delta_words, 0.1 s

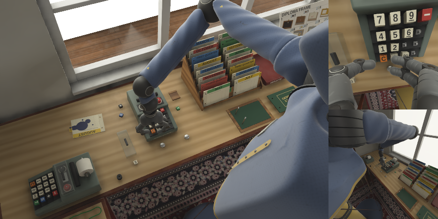R -12 1283 695, 7 100 1, 97 -7 25, 35, tips 0 -30 158, 15 28 160, -15 27 160. Base. Camera 1357, 3 84 54, 100 -3 0

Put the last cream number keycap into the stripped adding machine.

R left 7 up 11 near 14 ccw 1 open 1t500500500i500500500m500500500 B500500500
